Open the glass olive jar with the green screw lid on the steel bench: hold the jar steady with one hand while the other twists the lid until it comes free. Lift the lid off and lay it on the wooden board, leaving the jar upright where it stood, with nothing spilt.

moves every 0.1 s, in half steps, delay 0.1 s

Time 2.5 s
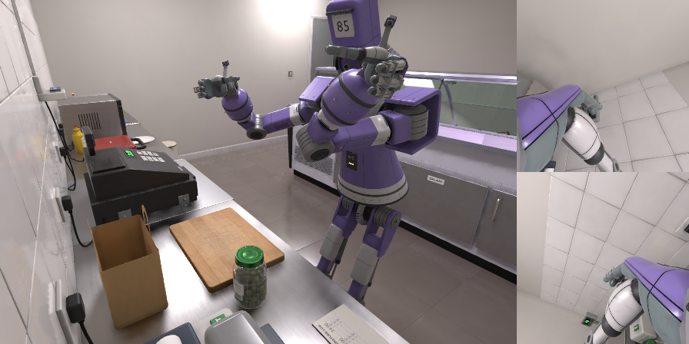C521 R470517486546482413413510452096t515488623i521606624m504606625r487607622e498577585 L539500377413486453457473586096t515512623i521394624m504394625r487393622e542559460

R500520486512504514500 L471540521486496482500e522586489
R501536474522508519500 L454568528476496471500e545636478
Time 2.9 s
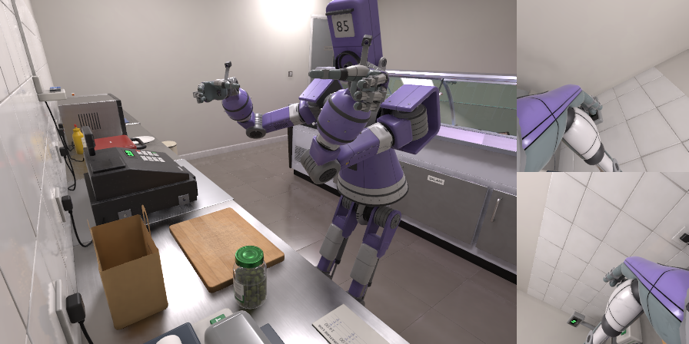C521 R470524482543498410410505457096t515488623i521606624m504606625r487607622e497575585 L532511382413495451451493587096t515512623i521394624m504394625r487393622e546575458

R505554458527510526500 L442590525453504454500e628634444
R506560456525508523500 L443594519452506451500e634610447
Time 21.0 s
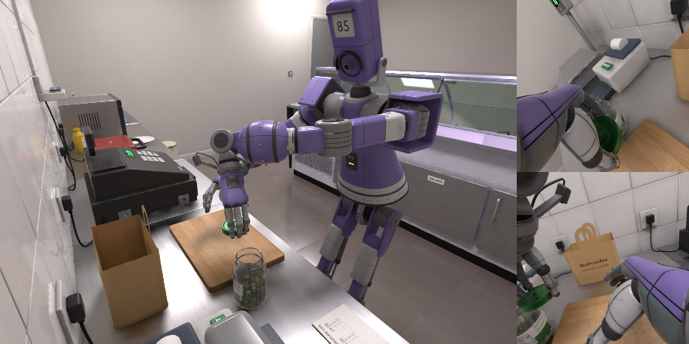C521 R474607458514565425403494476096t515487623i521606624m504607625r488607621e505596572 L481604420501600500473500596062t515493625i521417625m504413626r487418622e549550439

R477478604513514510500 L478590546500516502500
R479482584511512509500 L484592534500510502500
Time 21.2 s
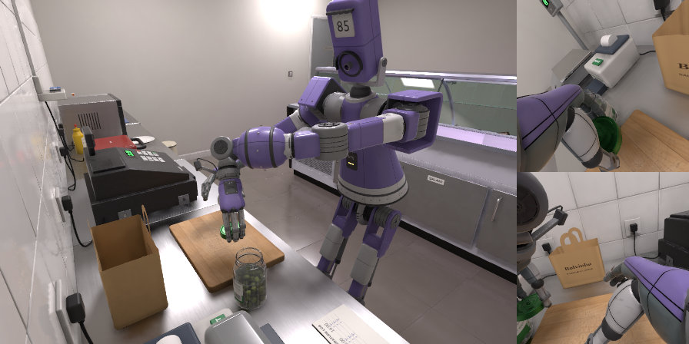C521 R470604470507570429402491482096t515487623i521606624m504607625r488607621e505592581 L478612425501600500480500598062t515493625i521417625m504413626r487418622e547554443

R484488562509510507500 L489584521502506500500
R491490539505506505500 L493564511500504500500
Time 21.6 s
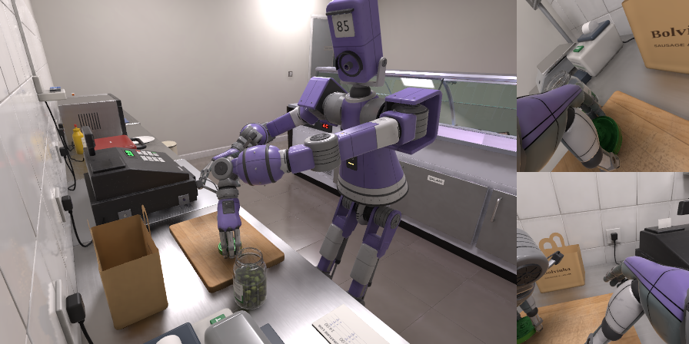C521 R467601485498574433402486488096t515487623i521606624m504607625r488607621e506586593 L475629430501600501485499599062t515493625i521417625m504413626r487418622e545564451

L500524498
L500516500
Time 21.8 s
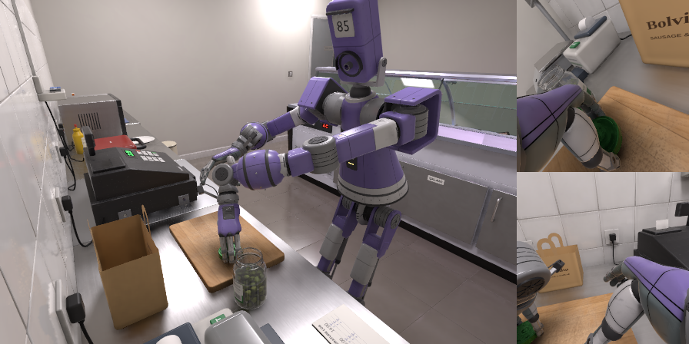C521 R466601486497574433402486488096t515487623i521606624m504607625r488607621e506586593 L475633431501600500485500599062t515493625i521417625m504413626r487418622e545566453

hold
hold
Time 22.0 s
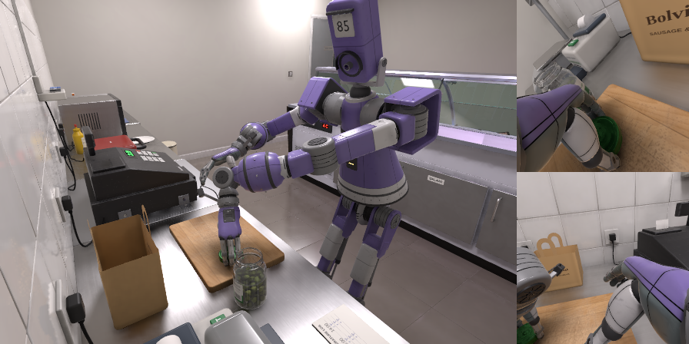C521 R466601486497574433402486488096t515487623i521606624m504607625r488607621e506585594 L476635430501600500485500599062t515493625i521417625m504413625r487418622e545567454

hold
hold
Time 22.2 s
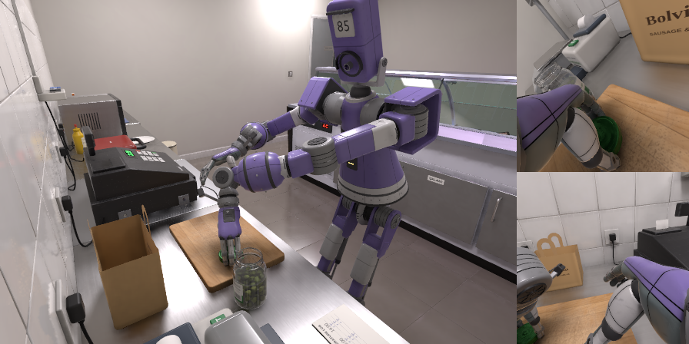C521 R466601486497574433402486488096t515487623i521606624m504607625r488607621e506585593 L476635430500600500485500599062t515493625i521417625m504413625r487418622e545567455

hold
hold
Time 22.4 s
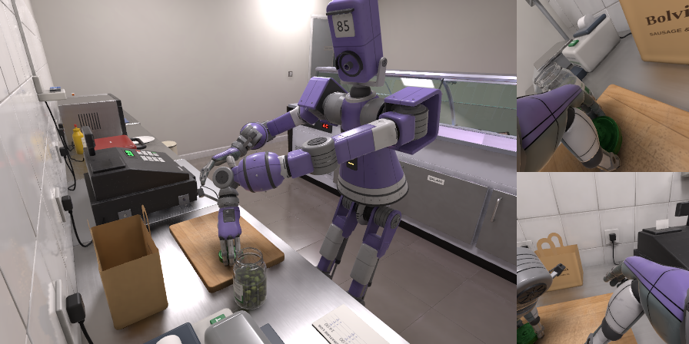C521 R466601486497574433402486488096t515487623i521606624m504607625r488607621e506585593 L476635430501600500485500599062t515493625i521417625m504413625r487418622e545567455

L500500500500500500500
hold
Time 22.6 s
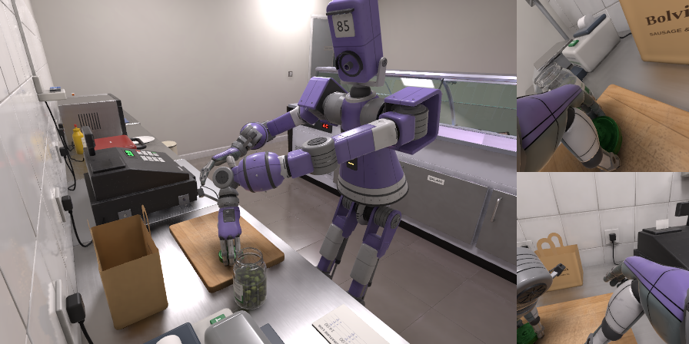C521 R466601486497574433402486488096t515487623i521606624m504607625r488607621e506585593 L476635430501600500485501599062t515493625i521417625m504413625r487418622e545567455

hold
hold
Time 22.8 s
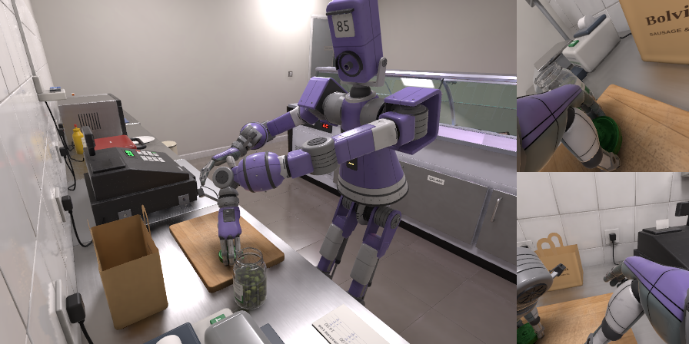C521 R466601486497574433402486488096t515487623i521606624m504607625r488607621e506586593 L476635431501600499485501599062t515493625i521417625m504413626r487418622e545567454

L500502500t500481498i499510499m500506499
L500504500502500500500t500492500i499504500m500503500r501501500
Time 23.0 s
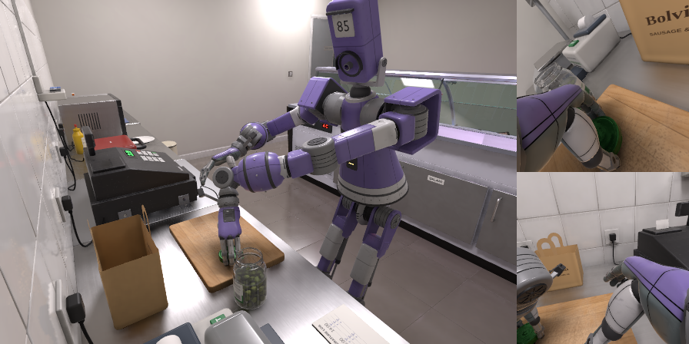C521 R466601486497574433402486488096t515487623i521606624m504607625r488607621e506585593 L476635431501600499485501599062t515493625i521417625m504413626r487418622e545567454

Lt500501500i500499500m500499500r500499500
hold
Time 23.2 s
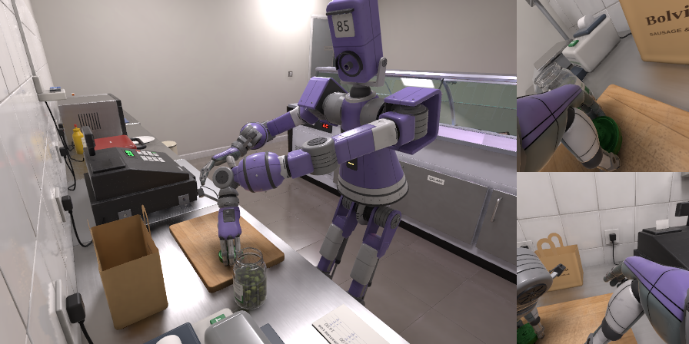C521 R466601486497574433402486488096t515487623i521606624m504607625r488607621e506585593 L475635431500600500485500599063t515493624i521417625m504413625r488418622e545567454

Lt500501500i500498500m500498500r500498500
L500500500t500501500i500498500m500497500r500497500
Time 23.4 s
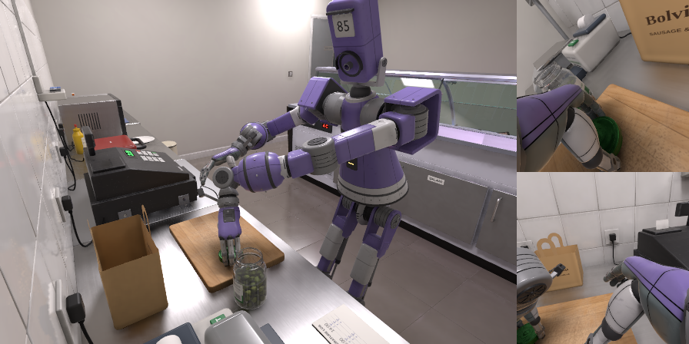C521 R466601486497574433402486488096t515487623i521606624m504607625r488607621e506585593 L475635431500600500485500599066t515495624i521416625m504413625r488417622e545567454

L500488500t500503500i500496500m500495501r500496500
L500468498t500509500i500488500m500488500r500488500
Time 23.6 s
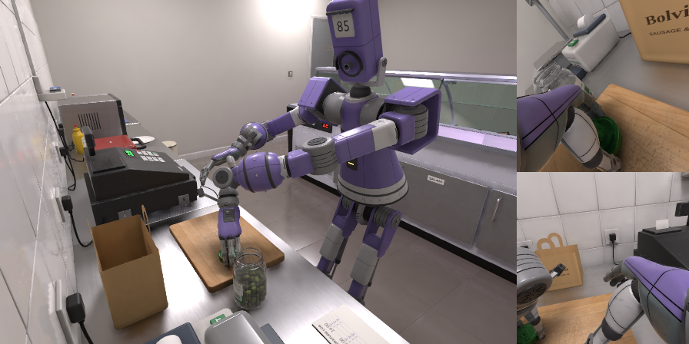C521 R466601486497574433402486488096t515487623i521606624m504607625r488607621e506585593 L475635431501600500485500599067t515496624i521415625m504412625r488415622e545567454

L500442500499502504500t500513500i500484500m500486500r500486500e512478455
L501426504499504508500t500513499i500485499m500487500r500486500e518470440
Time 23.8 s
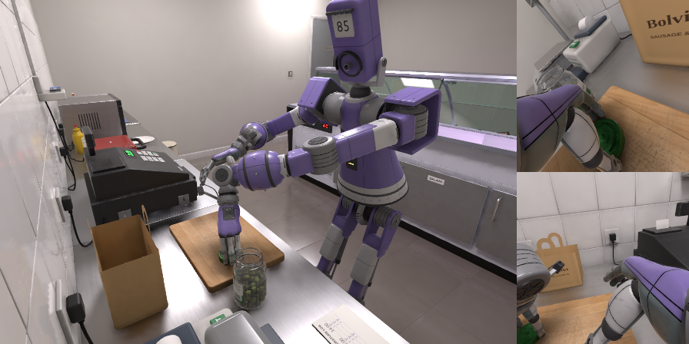C521 R466601486498574433402486488096t515487623i521606624m504607625r488607621e506585593 L475632431500600500485500599077t515499625i521409626m504406626r487410622e545566452

L503418506496510518500m500493500r500491500
L509418511493516525500r500493500
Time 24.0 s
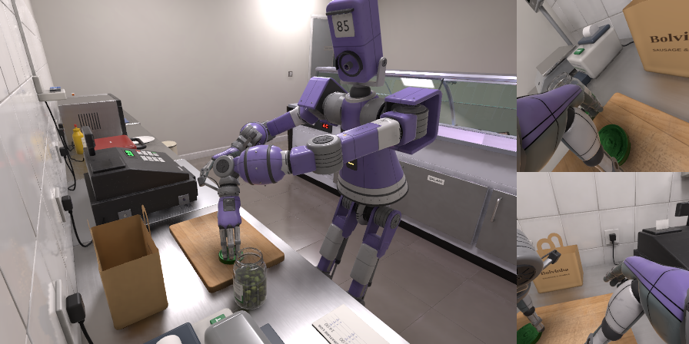C521 R466601486497574433402486488096t515487623i521606624m504607625r488607621e506585593 L475624431497600499487500599096t515509624i521397625m504396626r487400622e547563446

L512428516490522533500
L512440518485524538500
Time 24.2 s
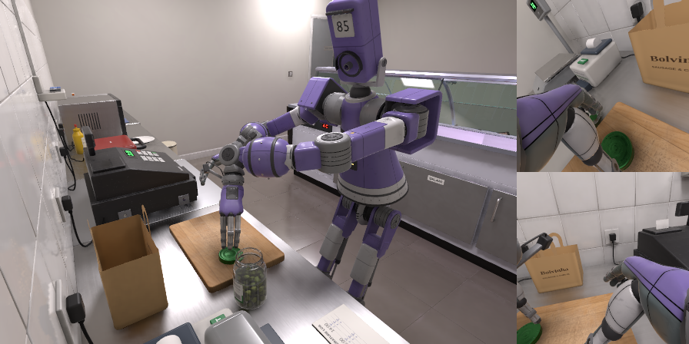C521 R466601486498574433402486488096t515487623i521606624m504607625r488607621e506585593 L476615432488599497492502600096t515512623i521396625m504394626r487395622e551559436

L512456518483524538500
R500500500 L512462520483524538500e538488454
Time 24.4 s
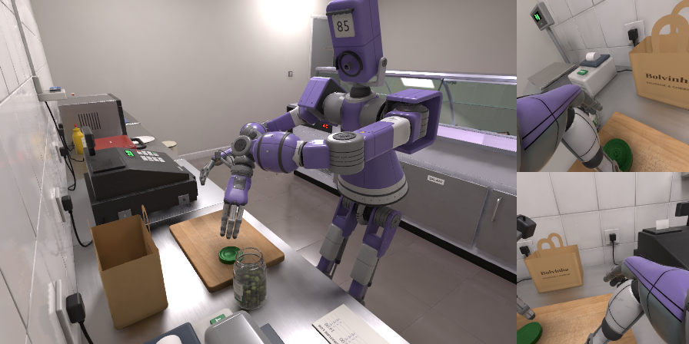C521 R466601486497574433402486488096t515487623i521606624m504607625r488607621e506585593 L477608434474596493501508600096t515512623i521396625m504394626r487393622e556557429

L512472520481522536500e531490466
L510478515482518530500
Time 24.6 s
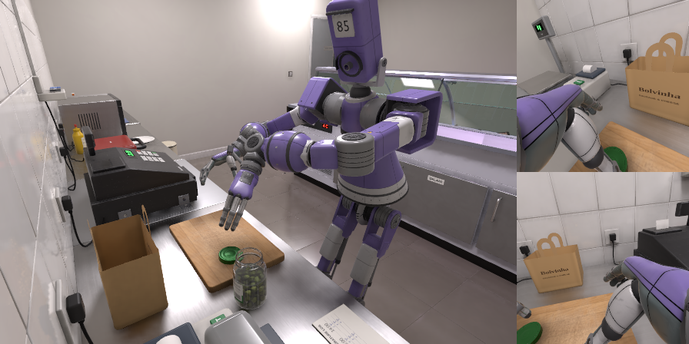C521 R466601486498574433402486488096t515487623i521606624m504607625r488607621e506585593 L477603436459591489508515599096t515512623i521396625m504394626r487393622e561556424

L506486513487514523500
L503488508492510515500
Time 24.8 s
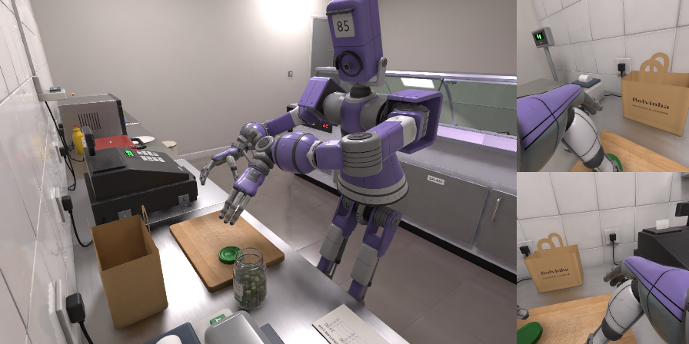C521 R466601486498574433402486488096t515487623i521606624m504607625r488607621e506585593 L478601437448584486512523596096t515512623i521396625m504394626r487393622e563555421

L501496504495504509500
hold
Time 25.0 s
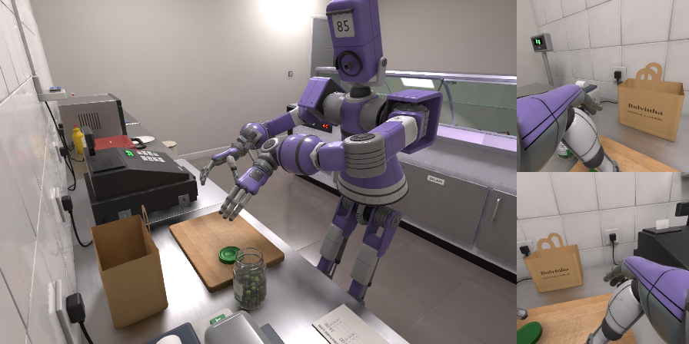C521 R466601486498574433402486488096t515487623i521606624m504607625r488607621e506585593 L478599438442581486515527595096t515512623i521396625m504394626r487393622e564555420

hold
hold
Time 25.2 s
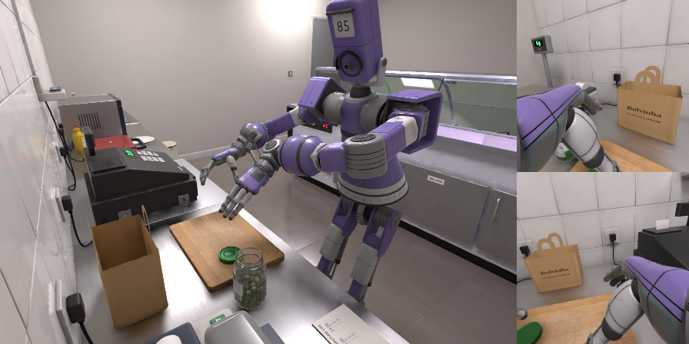C521 R466601486497574433402486488096t515487623i521606624m504607625r488607621e506585593 L478599438441579485515529595096t515512623i521396625m504394626r487393622e564556420

hold
hold
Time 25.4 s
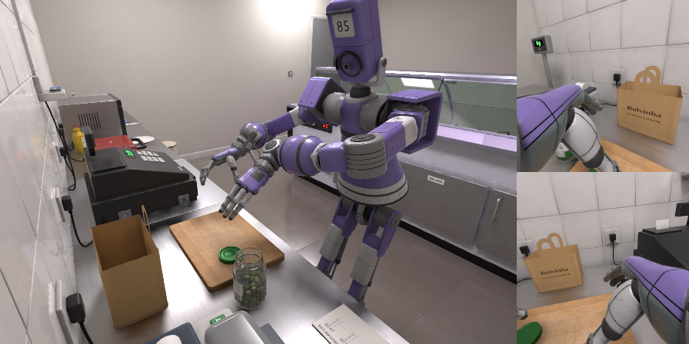C521 R466601486497574433402486488096t515487623i521606624m504607625r488607621e506585593 L478599438441579485514529595096t515512623i521396625m504394626r487393622e564556420

hold
hold
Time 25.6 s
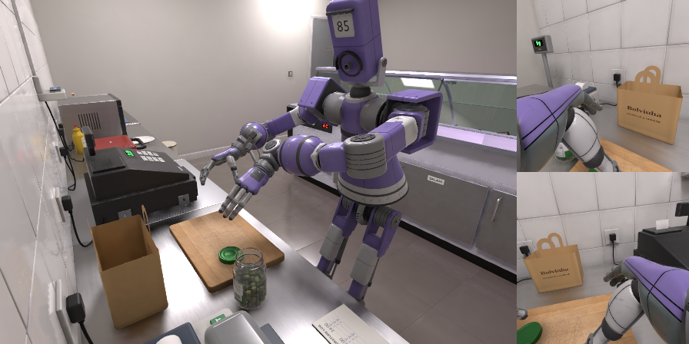C521 R466601486497574433402486488096t515487623i521606624m504607625r488607621e506585593 L478599438441579485514529595096t515512623i521396625m504394626r487393622e564556420

hold
hold
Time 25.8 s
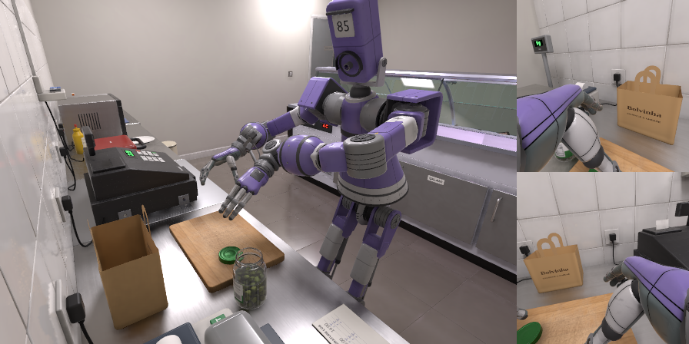C521 R466601486497574433402486488096t515487623i521606624m504607625r488607621e506585593 L478599438441579485514529595096t515512623i521396625m504394626r487393622e564556420

hold
hold
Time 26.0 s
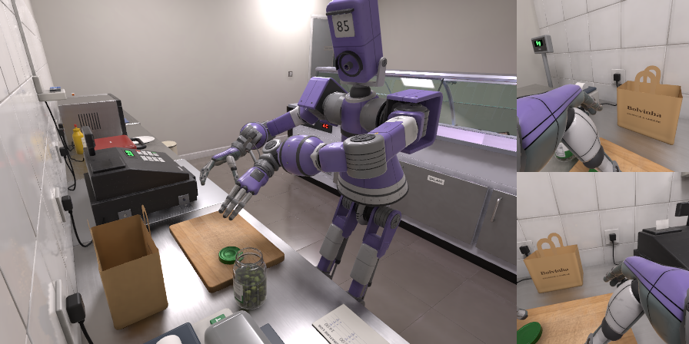C521 R466601486497574433402486488096t515487623i521606624m504607625r488607621e506585593 L478599438441579485514529595096t515512623i521396625m504394626r487393622e564556420

hold
hold
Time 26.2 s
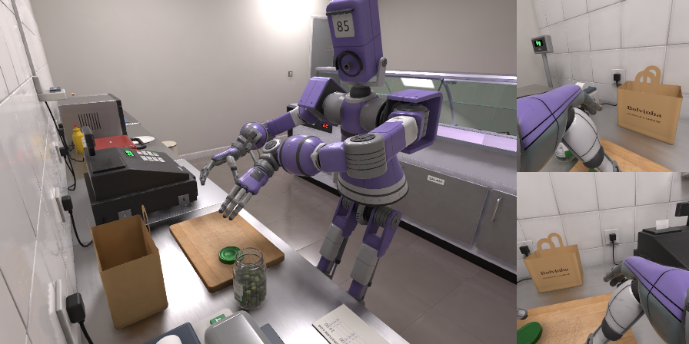C521 R466601486497574433402486488096t515487623i521606624m504607625r488607621e506585593 L478599438441579485514529595096t515512623i521396625m504394626r487393622e564556420

hold
hold
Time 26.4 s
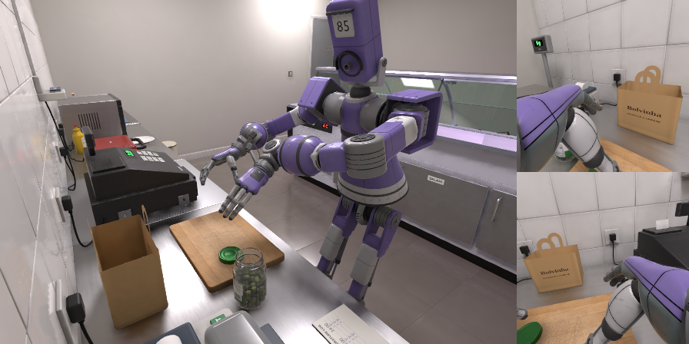C521 R466601486497574433402486488096t515487623i521606624m504607625r488607621e506585593 L478599438441579485514529595096t515512623i521396625m504394626r487393622e564556420

hold
hold
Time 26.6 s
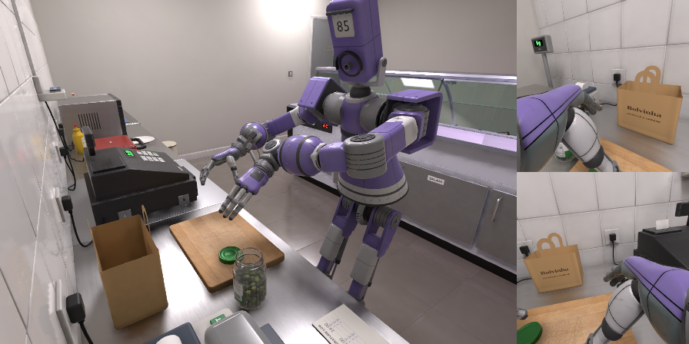C521 R466601486497574433402486488096t515487623i521606624m504607625r488607621e506585593 L478599438441579485514529595096t515512623i521396625m504394626r487393622e564556420

hold
hold
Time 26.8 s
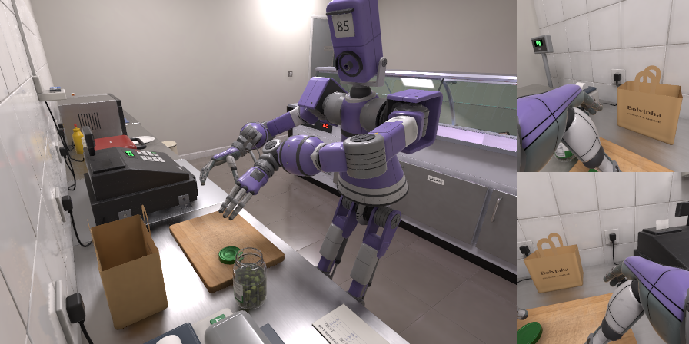C521 R466601486497574433402486488096t515487623i521606624m504607625r488607621e506585593 L478599438441579485514529595096t515512623i521396625m504394626r487393622e564556420

hold
hold
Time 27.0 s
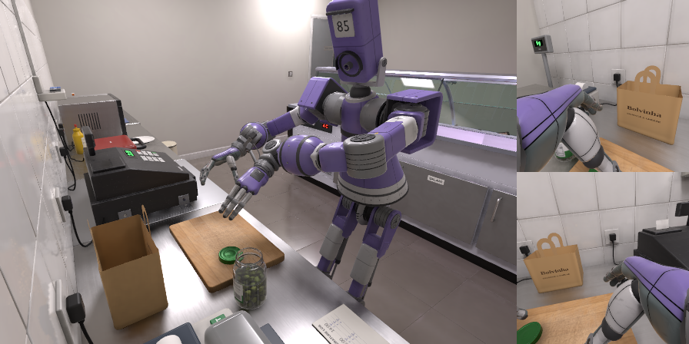C521 R466601486497574433402486488096t515487623i521606624m504607625r488607621e506585593 L478599438441579485514529595096t515512623i521396625m504394626r487393622e564556420

hold
hold
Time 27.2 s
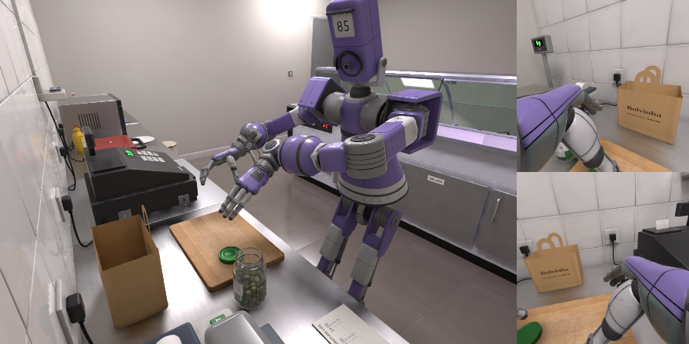C521 R466601486497574433402486488096t515487623i521606624m504607625r488607621e506585593 L478599438441579485514529595096t515512623i521396625m504394626r487393622e564556420

hold
hold
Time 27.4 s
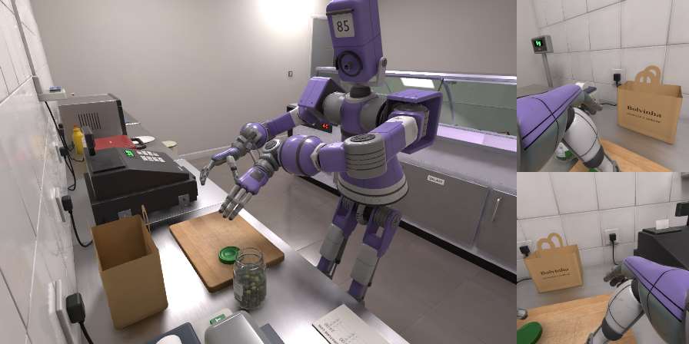C521 R466601486497574433402486488096t515487623i521606624m504607625r488607621e506585593 L478599438441579485514529595096t515512623i521396625m504394626r487393622e564556420

hold
hold
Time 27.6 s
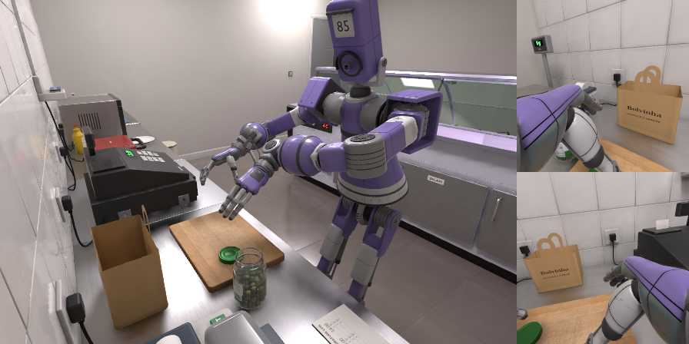C521 R466601486497574433402486488096t515487623i521606624m504607625r488607621e506585593 L478599438441579485514529595096t515512623i521396625m504394626r487393622e564556420

hold
hold
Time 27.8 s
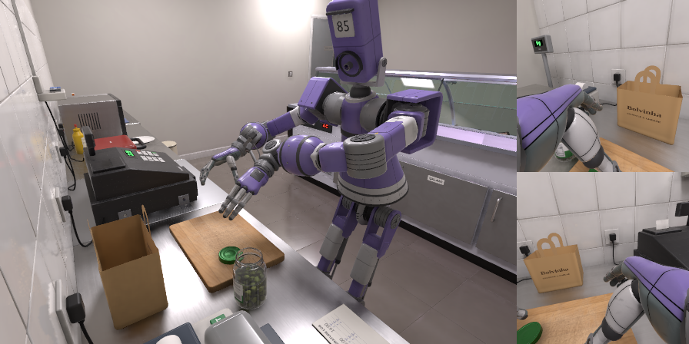C521 R466601486497574433402486488096t515487623i521606624m504607625r488607621e506585593 L478599438441579485514529595096t515512623i521396625m504394626r487393622e564556420

hold
hold
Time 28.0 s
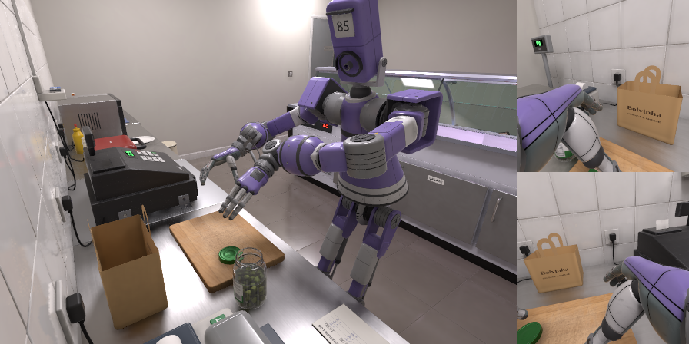C521 R466601486497574433402486488096t515487623i521606624m504607625r488607621e506585593 L478599438441579485514529595096t515512623i521396625m504394626r487393622e564556420

hold
hold
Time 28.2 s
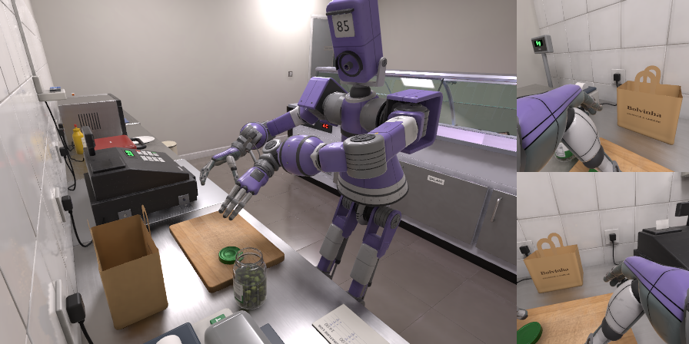C521 R466601486497574433402486488096t515487623i521606624m504607625r488607621e506585593 L478599438441579485514529595096t515512623i521396625m504394626r487393622e564556420

done
